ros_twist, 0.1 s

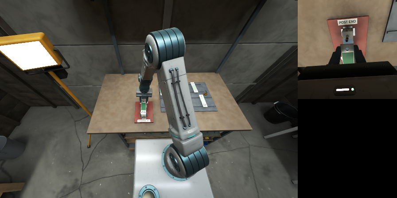R 472 175 117, -7 7 -99, -1 -100 -7, 35. Base. Camera -3 148 796, 59 -2 -81, -3 -100 0

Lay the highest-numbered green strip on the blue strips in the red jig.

twist: {linear: {x: 0.034, y: 0.001, z: -0.006}, angular: {x: 0.00, y: 0.00, z: 0.04}}
gripper: {position: 0.029}
cmd_vel: {linear: {x: 0.000, y: 0.000}, angular: {z: 0.00}}
